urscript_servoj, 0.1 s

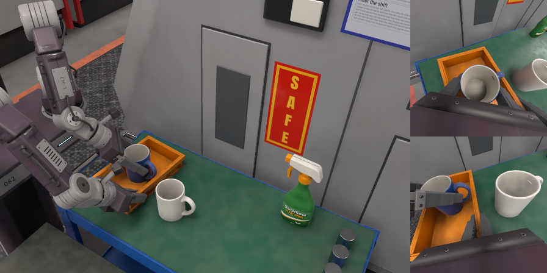R joints -10 45 99 68 47 52, 475 64 914, 7 70 -71, 100 -10 0, 12. L joints -33 22 131 -67 43 139, 408 156 942, 43 47 -77, 74 -67 0, 78. Torso joints 635. Camera 1020 -457 1761, -40 65 -65, 85 53 0
servoj([-0.1711, 0.7781, 1.7225, 1.1865, 0.8202, 0.9030]) # right
rq_move(228) # right
servoj([-0.5827, 0.3863, 2.2882, -1.1766, 0.7508, 2.4323]) # left
rq_move(75) # left
set_torso([0.635])

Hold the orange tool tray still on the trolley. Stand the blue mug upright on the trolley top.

servoj([-0.1684, 0.7779, 1.7270, 1.1957, 0.8210, 0.8878]) # right
rq_move(237) # right
servoj([-0.5837, 0.3861, 2.2875, -1.1759, 0.7508, 2.4320]) # left
rq_move(99) # left
